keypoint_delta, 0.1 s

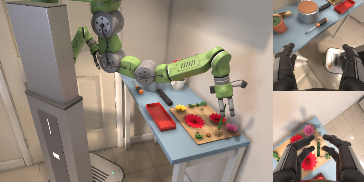R 410 500 734, 32 94 -10, -29 0 -96, 21, tips 18 -18 147, 18 19 146, -18 19 146, -18 -19 146. L -198 494 1299, 62 73 -30, -41 -2 -91, 126, tips 18 74 147, 18 -74 147, -18 -74 147, -18 74 147. Base. Camera 644, 1 48 88, 100 -2 0

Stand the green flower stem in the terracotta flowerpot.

R500500500497500491503500509t500506500i500495500m500495500r500505500 L500500500 B500500500
